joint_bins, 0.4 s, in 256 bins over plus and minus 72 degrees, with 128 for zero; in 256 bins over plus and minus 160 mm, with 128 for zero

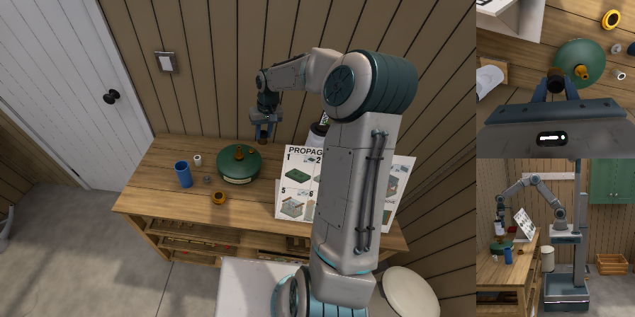R joints 5 33 24 91 -15 60 7, 593 118 1028, 1 0 -100, -29 96 0, 32. Torso joints 543. Base. Head 6 49. Camera 2 158 1552, 66 7 -75, 10 -100 0

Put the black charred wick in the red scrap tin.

143 119 124 134 134 129 135 0 128 128 128 128 128 128
